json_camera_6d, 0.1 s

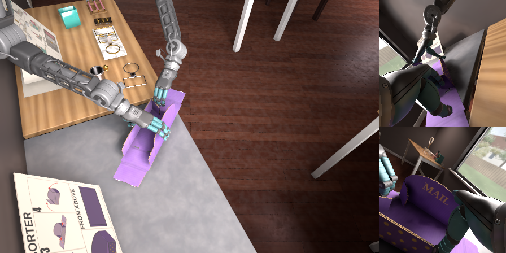R -158 18 934, 13 63 77, 93 18 -31, 96, tips 15 -37 105, 21 131 106, 4 130 108, -13 131 105. L -129 -123 1066, -15 75 64, 29 -59 76, 55, tips 15 -11 124, 21 -81 125, 4 -82 125, -13 -83 121. Base. Camera 1607, 7 -58 -81
{"right": {"position": [-0.158, 0.018, 0.934], "rotation": [0.331, -0.759, 0.561, 0.935, 0.182, -0.306], "gripper": 0.096, "thumb": [0.015, -0.037, 0.105], "index": [0.021, 0.131, 0.106], "middle": [0.004, 0.130, 0.108], "ring": [-0.013, 0.131, 0.105]}, "left": {"position": [-0.129, -0.123, 1.066], "rotation": [-0.946, -0.296, 0.131, 0.288, -0.587, 0.756], "gripper": 0.055, "thumb": [0.015, -0.011, 0.124], "index": [0.021, -0.081, 0.125], "middle": [0.004, -0.082, 0.125], "ring": [-0.013, -0.083, 0.121]}, "base": [0.000, 0.000, 0.000]}

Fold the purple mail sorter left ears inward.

{"right": {"position": [-0.161, 0.018, 0.941], "rotation": [0.326, -0.757, 0.566, 0.938, 0.185, -0.292], "gripper": 0.096, "thumb": [0.014, -0.036, 0.105], "index": [0.022, 0.126, 0.110], "middle": [0.004, 0.130, 0.108], "ring": [-0.013, 0.131, 0.104]}, "left": {"position": [-0.135, -0.112, 1.058], "rotation": [-0.946, -0.296, 0.131, 0.288, -0.587, 0.756], "gripper": 0.056, "thumb": [0.015, -0.011, 0.124], "index": [0.021, -0.082, 0.125], "middle": [0.005, -0.082, 0.125], "ring": [-0.013, -0.083, 0.121]}, "base": [0.000, 0.000, 0.000]}
